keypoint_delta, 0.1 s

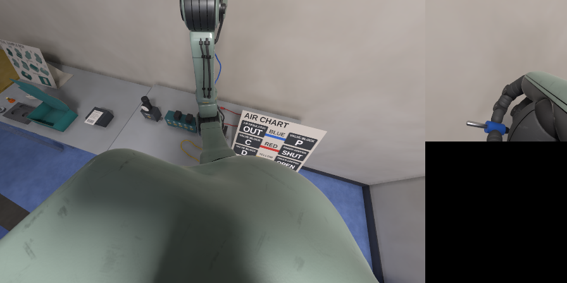R -47 201 620, -56 20 80, 82 27 50, 2, tips 24 41 128, 29 69 131, 8 54 76, -14 51 68. Base. Camera 1714, 0 90 44, 100 0 0

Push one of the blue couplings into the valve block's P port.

R493476494508492508501490503t502516492i498484490m500500500r500500500
